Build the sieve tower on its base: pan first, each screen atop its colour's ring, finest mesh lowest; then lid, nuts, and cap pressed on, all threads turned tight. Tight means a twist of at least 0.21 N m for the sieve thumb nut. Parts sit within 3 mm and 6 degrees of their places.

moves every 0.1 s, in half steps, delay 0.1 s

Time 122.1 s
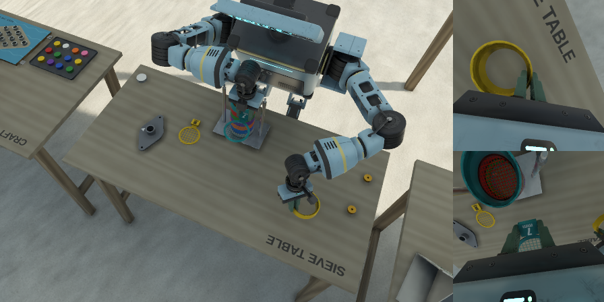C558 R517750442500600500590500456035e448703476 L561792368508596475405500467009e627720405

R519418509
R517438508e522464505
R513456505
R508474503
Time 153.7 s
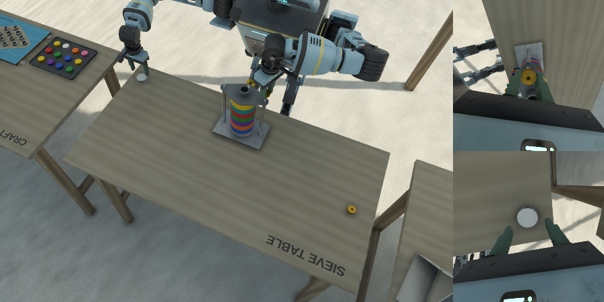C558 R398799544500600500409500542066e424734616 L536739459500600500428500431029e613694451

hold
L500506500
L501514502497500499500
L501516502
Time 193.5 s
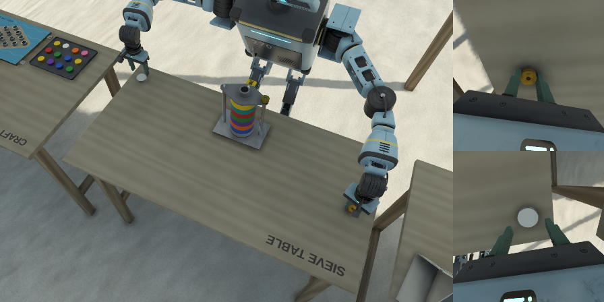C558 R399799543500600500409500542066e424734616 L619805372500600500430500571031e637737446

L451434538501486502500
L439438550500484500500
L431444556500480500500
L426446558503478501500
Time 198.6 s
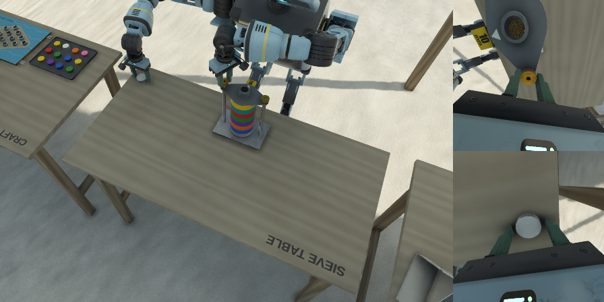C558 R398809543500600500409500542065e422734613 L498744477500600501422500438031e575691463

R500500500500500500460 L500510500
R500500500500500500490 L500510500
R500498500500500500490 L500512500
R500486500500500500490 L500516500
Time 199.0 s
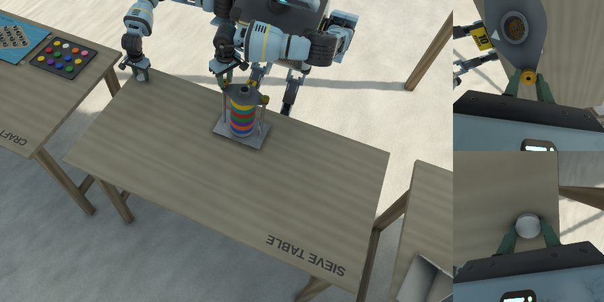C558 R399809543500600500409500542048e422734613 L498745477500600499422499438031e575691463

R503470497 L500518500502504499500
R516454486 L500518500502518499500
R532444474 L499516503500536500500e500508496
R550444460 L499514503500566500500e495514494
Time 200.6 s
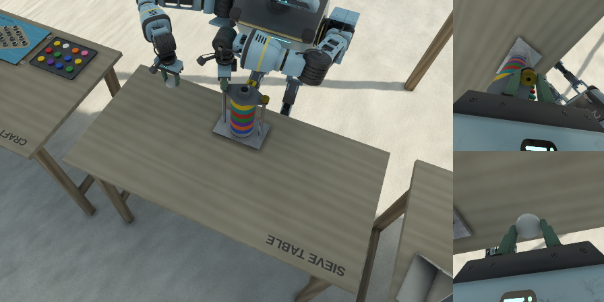C558 R442780509500600501409499542048e415721580 L498747477499600500510500599031e572705457

L504500500498610501500
L506500499498610501500
L506500499500608500500e498514496
L506500499499608498500
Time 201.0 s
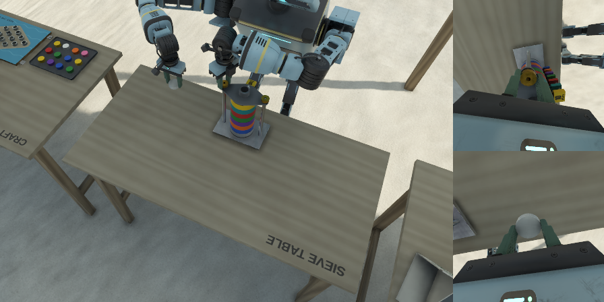C558 R444780507500600500409500542048e415720578 L498747477499600500581501559031e571709456

L506500499497610499500
L506500499498610501500e503508497
L506500499500610500500
L506500499500610500500
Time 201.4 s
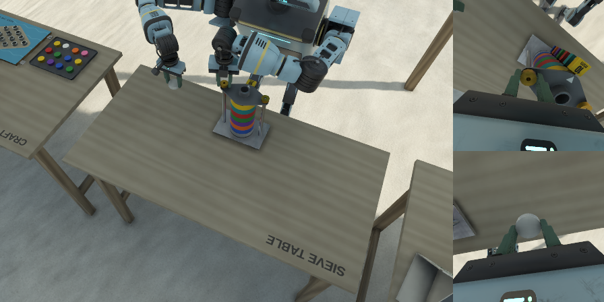C558 R444780507500600500409500542048e415721578 L498747477500600500598500481031e570712456

L505500497500610500500e506490499
L505500497500612500500
L505500497500606500500e505500497
L505500497500590500500
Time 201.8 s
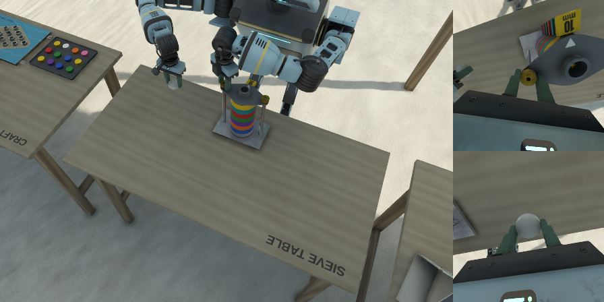C558 R444780507500600500409500542048e415721578 L498747477500600500551500414031e570712456

L505500497500572500500
L505500497500540500500
hold
hold
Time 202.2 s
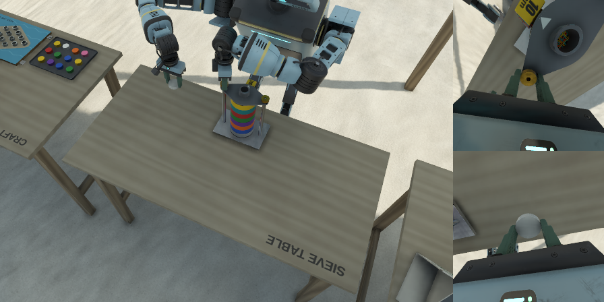C558 R444780507500600500409500542048e415721578 L498747477499600500503500400031e570713456

hold
hold
R502500499
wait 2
R502498499 L505500497499472498511
L505500497499442498500e510472502
L502500499500414500500e513458505
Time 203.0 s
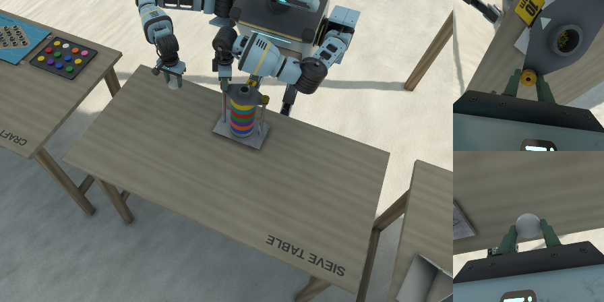C558 R444780507500600500409500542048e415721578 L498747477500600500508500400040e570713456

L500500500502398499500
L500500500502392499500e503484503
L500498500500390500500
L500500500500390500500e504480505
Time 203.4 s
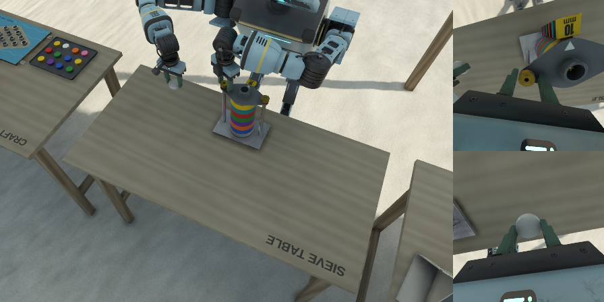C558 R444780507500600500409500542048e415721578 L499748477500600500564500423042e572707457

L500500500500390500500
L500498500500390500500e501480506
L500500500502390499500
L500500500502390499500e503478507
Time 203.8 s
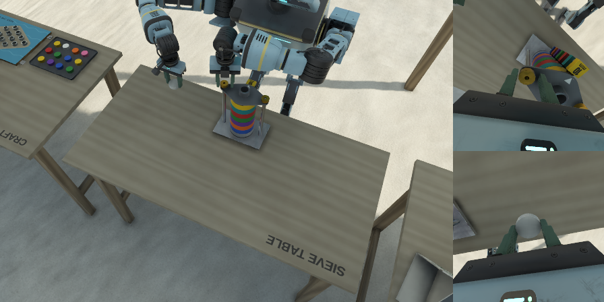C558 R444780507500600500409500542048e415720578 L499747477500600499600500507042e573703458

L500500500500390500500
L498500501500394500500
L500500500502394499500
L500500500502394499500
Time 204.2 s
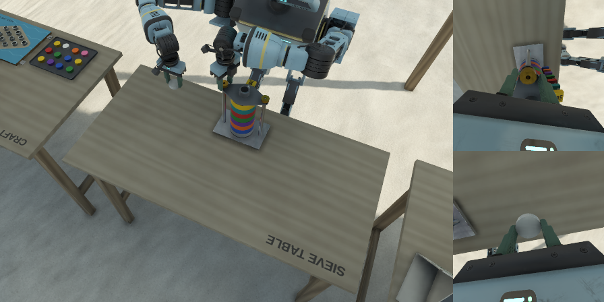C558 R444780507500600500409500542048e415720578 L499747477500600500562500578042e574699459

L500500500500392500500e502478510
L500500500500390500500
L500498500500390500500e501474513
L500498500502392499500
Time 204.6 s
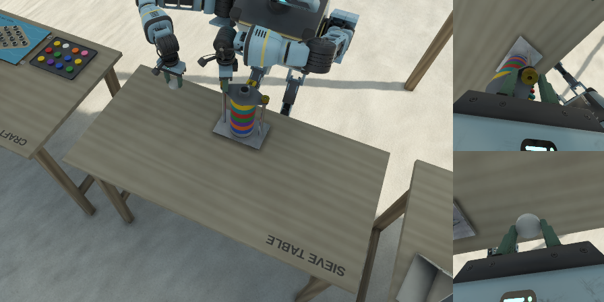C558 R444780507500600500409500542048e415721578 L499748477500600500485500599042e574695461

L500500500502390499500e501472517
L500502500500390500500
L498498501500390500500
L500498500502390499500e500472520
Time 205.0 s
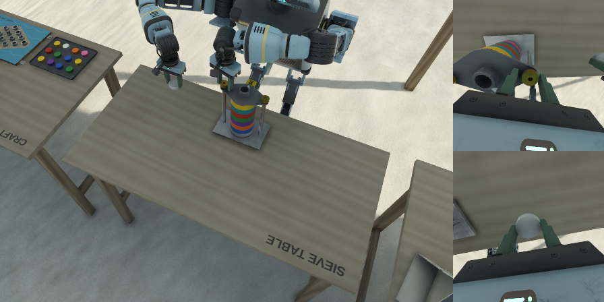C558 R444780507500600500409500542048e415721578 L499748477500600500417500556042e575689464

L500500500500390500500
L500498500500392500500e500468524
L500500500500392500500
L500500500500408500500e501492506
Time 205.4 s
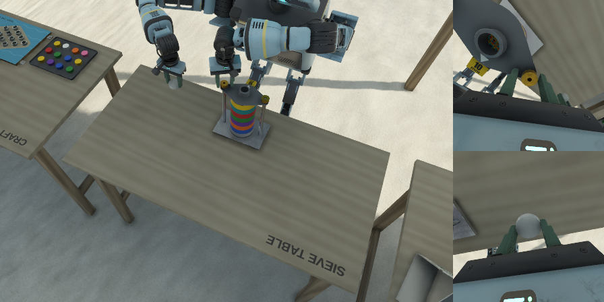C558 R444780507500600500409500542048e415720578 L499748477500600500403500476042e575683469

L500500500501428502500e501514488
L499500498501456502500
hold
hold
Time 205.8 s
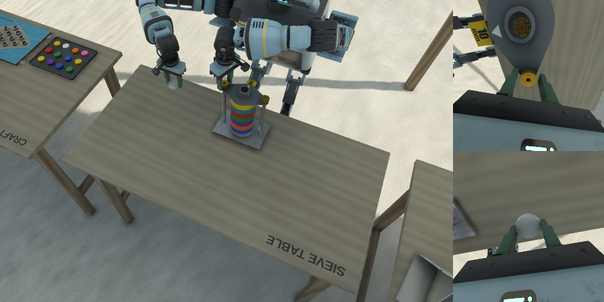C558 R444780507500600500409500542048e415721578 L498748477499600500430499429042e575683469

hold
L500502500499528498460
L500502500499558498460e497538470
L500500500500584500460
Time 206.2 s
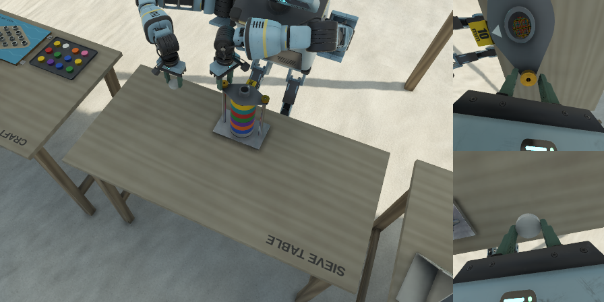C558 R444780507500600500409500542048e415721578 L498747477500600499424499435042e575683468

L500500500502602499469
L500500500500608500500e497530484
L500500500500608500500
L498500501500608500500e495524489
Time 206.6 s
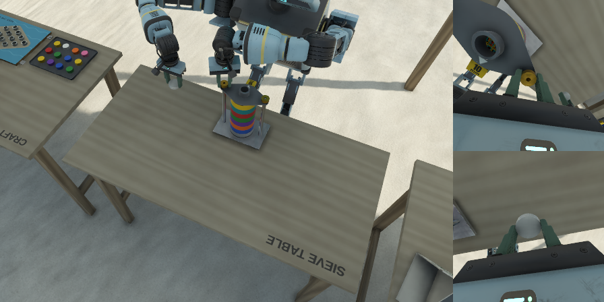C558 R444780507500600500409500542048e415720578 L498747477500600500400500501029e574692462

L498500501500610500500
L499500503500612500500e498524490
L499500503500610500500
L499500503500606500500e498512496
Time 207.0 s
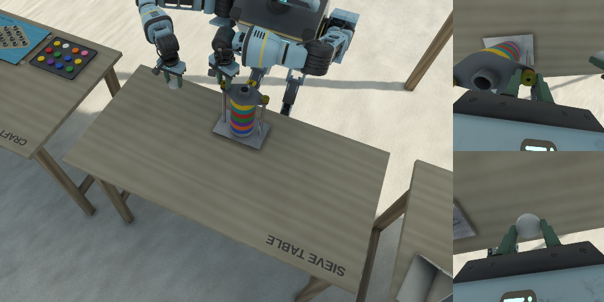C558 R444780507500600500409500542048e415720578 L498747477500600500433500574029e573698460

L499502503501604502500e499504498
L500502504499606503500
L500502504499610503500
L500502504500610500500e497518495
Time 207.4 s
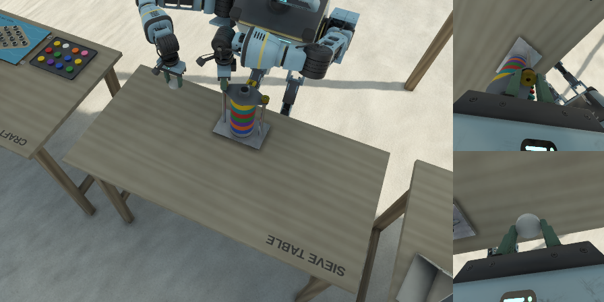C558 R444780507500600500409500542048e415720578 L497747477500600500508500600029e572701459

L501502506500610500500
L503502505500610500500
L503502505500610500500e497520495
L503502505500612500500
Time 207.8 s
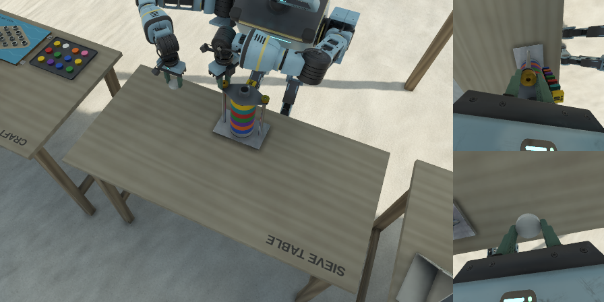C558 R444780507500600500409500542048e415720578 L498747477500600500579500562029e571705458

L503502505500610500500e500516496
L504502505501610502500
L504502505501612502500e502512495
L504502505500610500500
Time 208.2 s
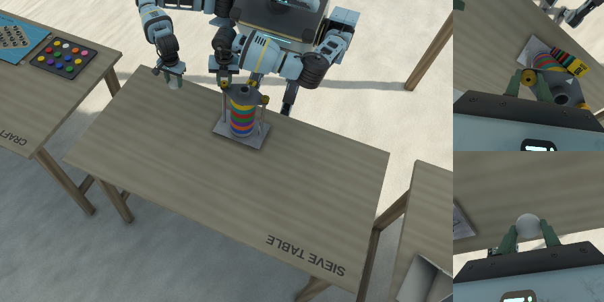C558 R444780507500600500409500542048e415720578 L498747477500600500599500483029e571709457

L503502503501610502500
L503502503501610502500
L503502503500610500500e501510497
L503502503500594500500e504492500
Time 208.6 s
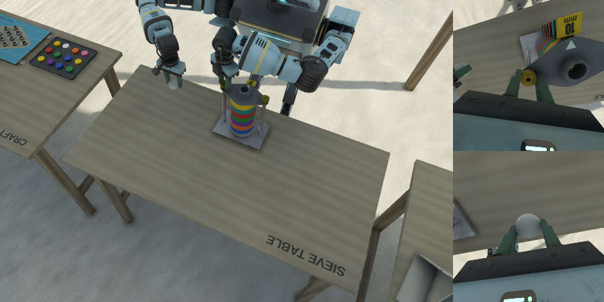C558 R444780507500600500409500542048e415720578 L498747477500600499554500416029e570712456

L503502503500572500500
L503502503500542500500
L503502503500516500500
hold
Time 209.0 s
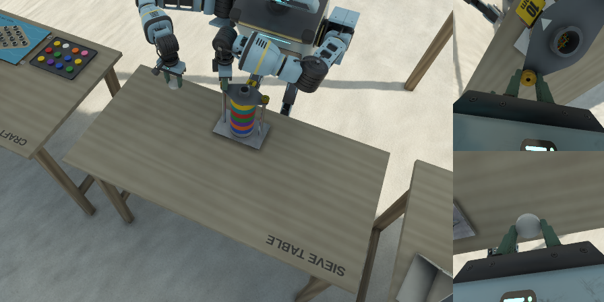C558 R444780507500600500409500542048e415721578 L498748477500600500502500400029e571712456

hold
L503502503500472500513
L503502503502442499500
L501500502500416500500e503488501
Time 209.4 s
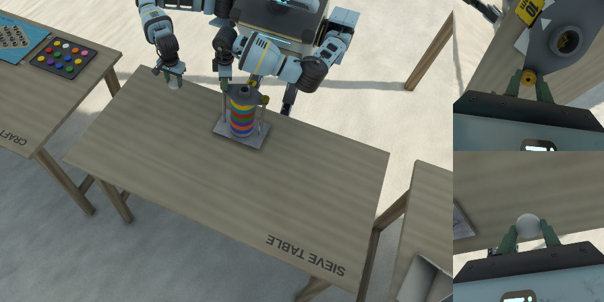C558 R444780507500600500409500542048e415721578 L498748477500600500509500400035e571712456

L500500500500398500500
L500500500500392500500e505482502
L500502500502390499500
L500498500500390500500e502484504
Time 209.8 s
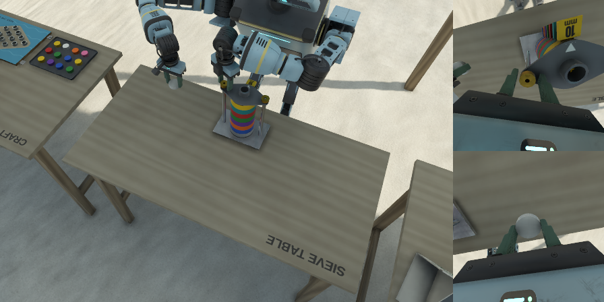C558 R444780507500600501409500542048e415720578 L499748477500600500572500431042e572709456

L500500500500390500500
L500500500500390500500e506480504
L500500500502390499500
L498498501502390499500e503476507
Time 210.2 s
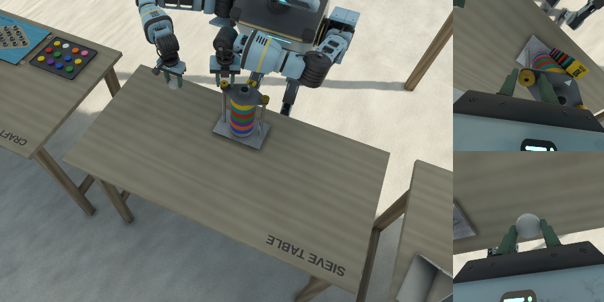C558 R444780507500600500409500542048e415721578 L499748477500600500600500507042e572706457

L500500500500390500500
L500500500500390500500
L500500500502390499500e501484506
L498498501502390499500
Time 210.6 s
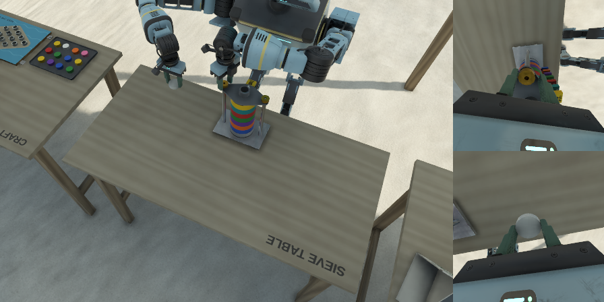C558 R444780507500600500409500542048e415720578 L499748477500600500562501578042e573702458

L500500500500390500500e502474510
L500500500500390500500
L500500500502390499500e503474512
L498500501502390499500
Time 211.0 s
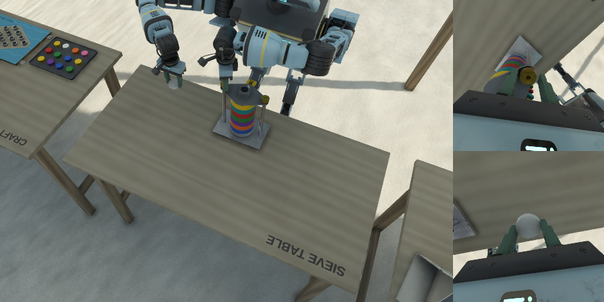C558 R444780507500600500409500542048e415720578 L499748477500600499494501600042e574697460

L500498500500390500500e500472515
L500500500500390500500
L500500500500390500500e503474516
L500500500502390499500
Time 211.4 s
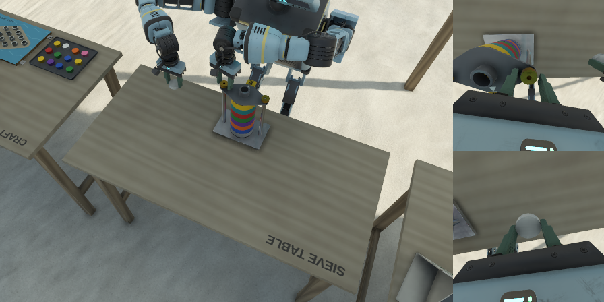C558 R444780507500600500409500542048e415720578 L498748478500600500416500554042e574691463

L500498500502390499500e504472518
L500498500500390500500
L500498500500392500500
L500502500500408500500
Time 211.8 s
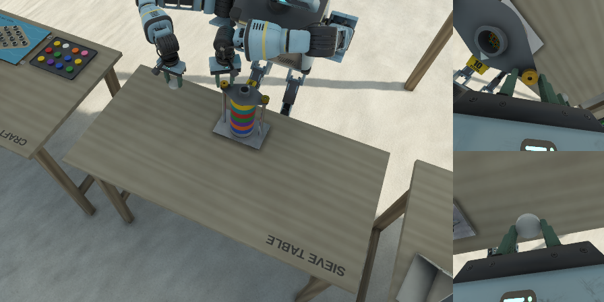C558 R444780507500600500409500542048e415720578 L498748478500600500403500474042e575685467

L499500498500432500500e500494504
L500500500500462500500
L500500500500486500500
hold
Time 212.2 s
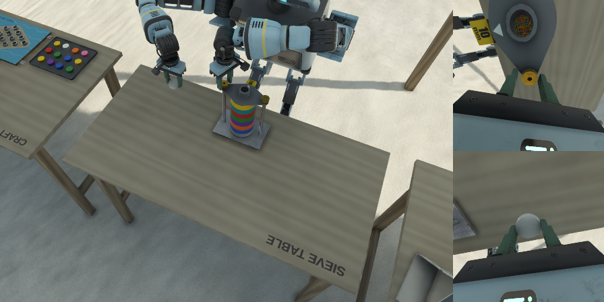C558 R444780507500600500409500542048e415720578 L498748478500600500429500429042e575683469

hold
L499500498500528500460
L497500499500560500460e499536474
L499502498500584500466
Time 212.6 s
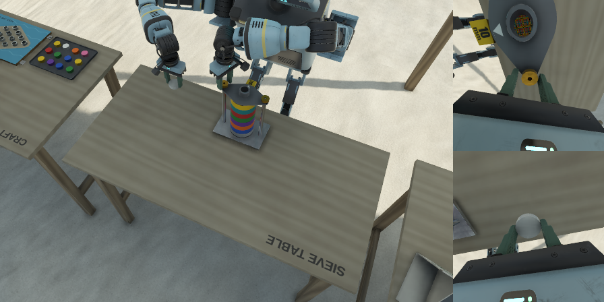C558 R444780507500600500409500542048e415720578 L498748477500600499424500434035e574684468

L500502500500602500500
L502502499500608500500e498530481
L500502500500612500500
L500502500500610500500e499524487
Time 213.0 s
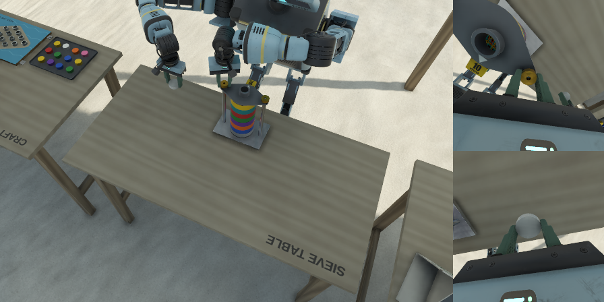C558 R444780507500600500409500542048e415720578 L498748477500600500400500500029e574692463

L500502500500610500500
L500502500498610501500
L500502500501610502500e497526488
L498502501500608500500e498510496
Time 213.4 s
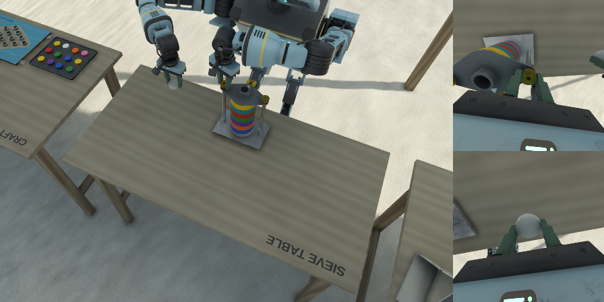C558 R444780507500600500409500542048e415720578 L498748477500600500426500567029e573698460

L498502501500606500500
L498502501501606502500e496514495
L498502501501608502500
R500500500 L499502503501610502500
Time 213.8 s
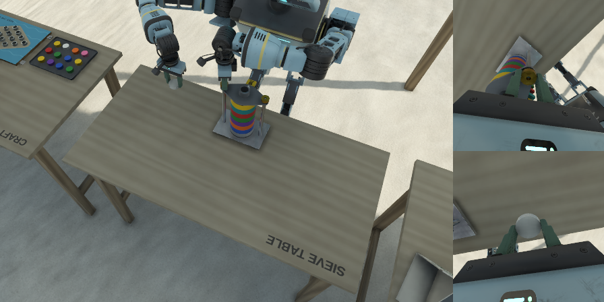C558 R444780507500600500409500542048e415720578 L498748477500600500507500600029e573701459

L499502503501610502500e497516495
L499502503501612502500
L499502503500608500500
L500504504500610500500e496520495
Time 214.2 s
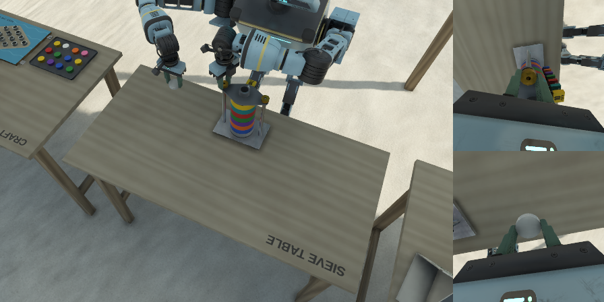C558 R444780507500600500409500542048e415721578 L498748477500600500579500561029e572705458

L500504504501612502500
L500504504501612502500
L500504504501610502500e498516496
L502504504500610500500
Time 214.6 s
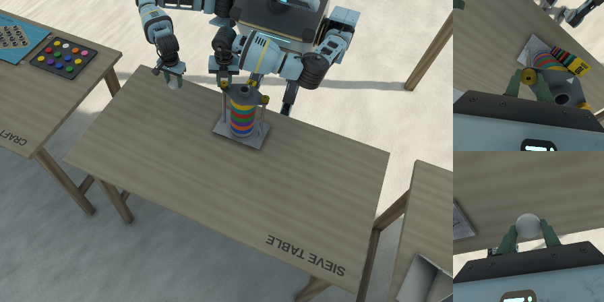C558 R444780507500600500409500542048e415720578 L498748477500600500599500483029e571709457

L502504504500612500500
L502504504501612502500e498514496
L502504504501608502500
L502504504500594500500
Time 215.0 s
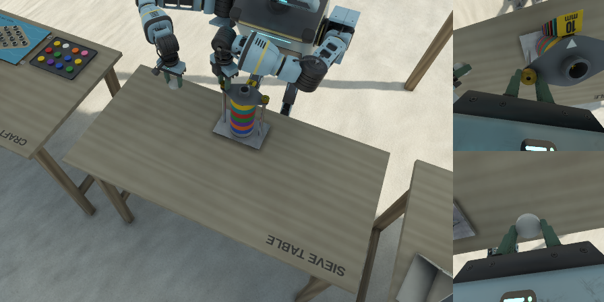C558 R444780507500600500409500542048e415720578 L498748477500600500554500416029e570712456

L503504503500574500500
L503504503500542500500
L503504503502516499500
hold
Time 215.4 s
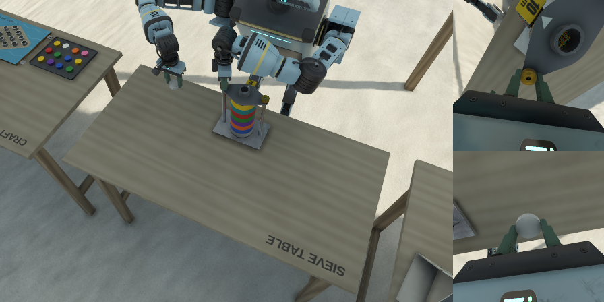C558 R444780507500600500409500542048e415720578 L498748477499600499502499400029e570714456

hold
L503504503502472499513e506490499
L503504503502442499500e507476501
L503502501502414499500e512464503
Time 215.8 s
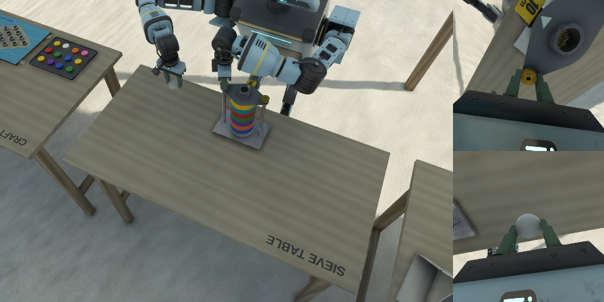C558 R444780507500600500409500542048e415721578 L498748477499600500508500400032e570713456

L500498500500398500500
L500500500500392500500
L498498501500390500500e504480505
L500500500502390499500
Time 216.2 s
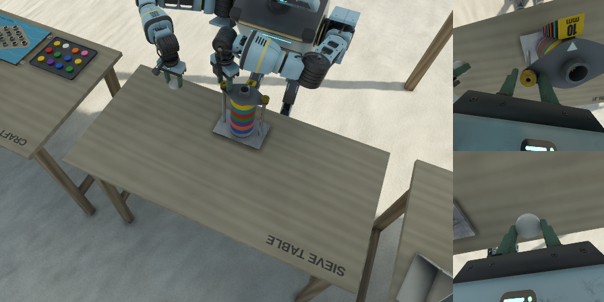C558 R444780507500600500409500542048e415720578 L498748477500600500572500431042e572708457

L500500500502390499500
L500500500500390500500e504482505
L500500500500390500500
L500498500500390500500e503478507
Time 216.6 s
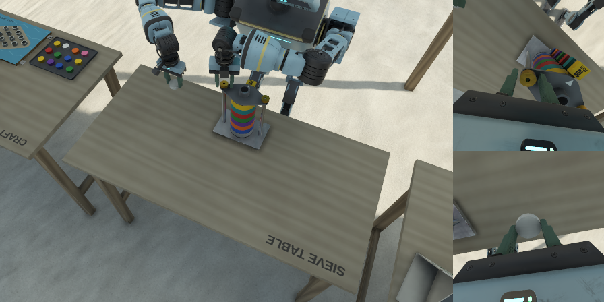C558 R444780507500600500409500542048e415720578 L498748477500600500600500507042e572704458

L502500499502390499500
L500500500502392499500
L500500500502394499500
L500500500500394500500
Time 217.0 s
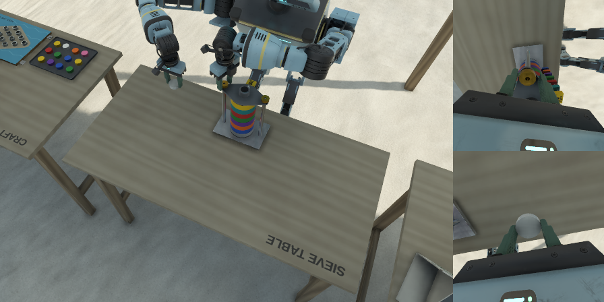C558 R444780507500600500409500542048e415721578 L498748477500600500562500578042e573700459

L500500500500392500500e502476510
L500500500502390499500
L500498500502390499500e500470515
L500500500500390500500
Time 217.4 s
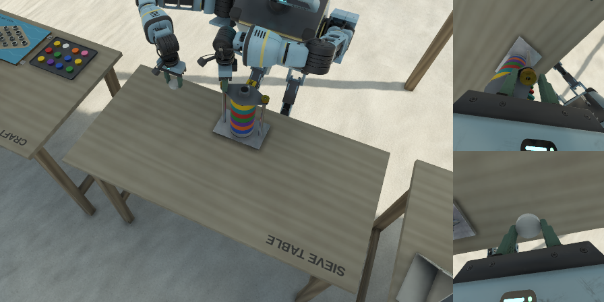C558 R444780507500600500409500542048e415720578 L498748477500600500486500599042e574696460

L500498500500390500500
L501500502502390499500e500476515
L500500500502392499500
L500500500500390500500e500470520
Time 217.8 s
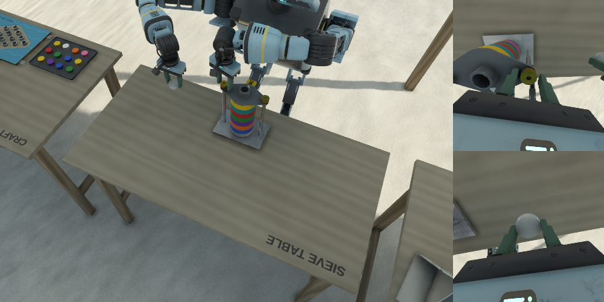C558 R444780507500600500409500542048e415721578 L498748478500600500417500556042e574690464

L500500500500390500500
L500498500500390500500e500470524
L500500500500392500500
L500500500500408500500e502490508
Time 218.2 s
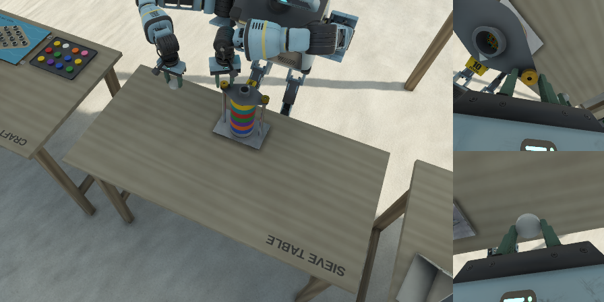C558 R444780507500600501409500542048e415720578 L498748477500600500403500476042e574684468

L500500500502428499500e503508492
L500500500502456499500
hold
hold
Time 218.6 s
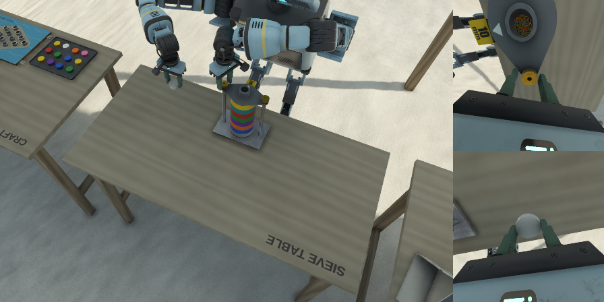C558 R444780507500600500409500542048e415721578 L498748477500600500430500429042e574683469

L500500500498528501460e502524479
L499500498498560501460
L498502496500584500466
L502502499500600500500e498528481
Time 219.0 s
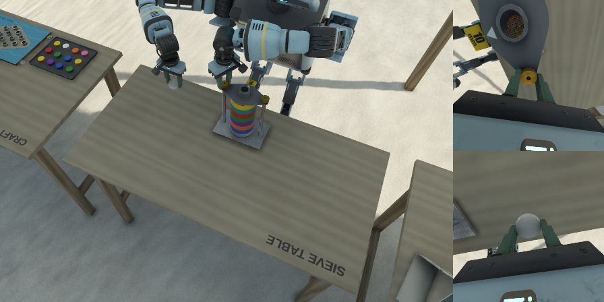C558 R444780507500600500409500542048e415720578 L498748477500600499416500445030e574687466

L500502500500608500500
L500502500500612500500e500526485
L500502500500610500500
L500502500500610500500
